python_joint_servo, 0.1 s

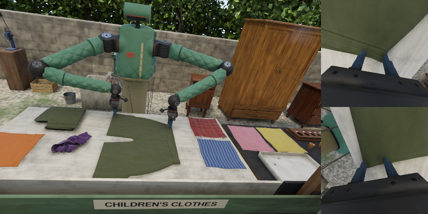R joints 69 47 -108 138 55 -80 6, 416 -127 838, 0 0 -100, 100 0 0, 49. L joints 84 63 -117 127 66 -66 -20, 539 303 838, 0 0 -100, -100 -1 0, 49. Torso joints 764. Base. Camera 1568 56 1565, -86 13 -48, 8 99 12
right.servo_j([1.206, 0.820, -1.893, 2.405, 0.953, -1.388, 0.112])
right.gripper.move(0.049)
left.servo_j([1.463, 1.105, -2.048, 2.212, 1.156, -1.151, -0.357])
left.gripper.move(0.049)
torso.move(0.764)
base.move(0.000, 0.000, 0.000)

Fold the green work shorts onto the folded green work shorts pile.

right.servo_j([1.194, 0.816, -1.898, 2.396, 0.937, -1.382, 0.112])
left.servo_j([1.450, 1.101, -2.051, 2.206, 1.142, -1.143, -0.352])
